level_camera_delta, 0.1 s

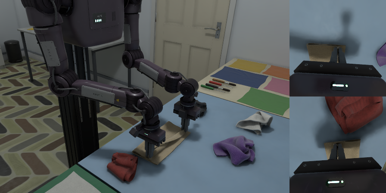R 31 618 736, 0 100 0, -79 0 61, 3. L 199 620 921, 0 100 0, 79 0 -61, 4. Base. Camera 1425, 1 45 90, 100 -2 0

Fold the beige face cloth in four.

R499502499500500500510 L502501499500500500510
